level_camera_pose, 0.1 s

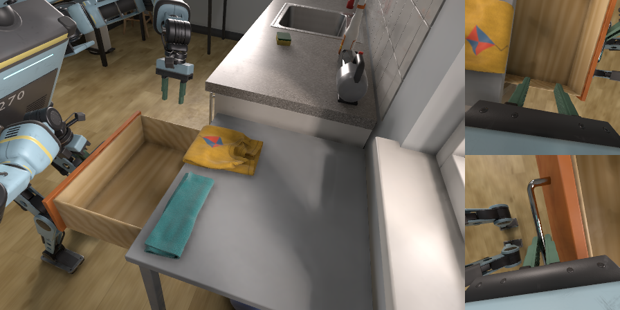R -443 710 720, 24 93 27, 94 -15 -30, 12. L -160 527 849, -8 97 -25, -95 0 31, 49. Base. Camera 1437, 5 67 74, 100 -8 0
R389678430524593527594485470012 L460632462492597475405500531049 B500500500

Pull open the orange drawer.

R388678430522593528594487469000 L460632462492597475405499531049
